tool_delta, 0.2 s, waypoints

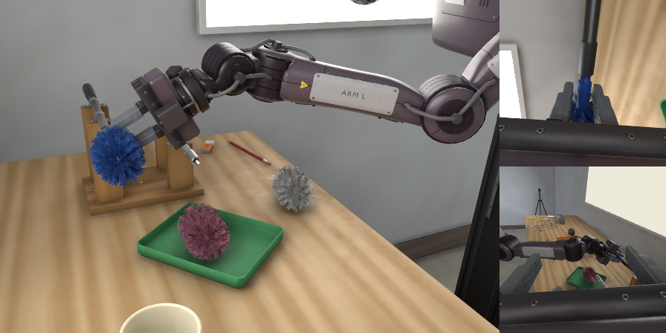R 16 15 1040, -1 7 -100, -98 -19 0, 110. L -199 255 633, -81 47 -35, 43 88 19, 24. Camera 431, 1 41 91, 100 -2 0

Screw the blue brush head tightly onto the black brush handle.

R500501499500500500500 L500498501500500500505
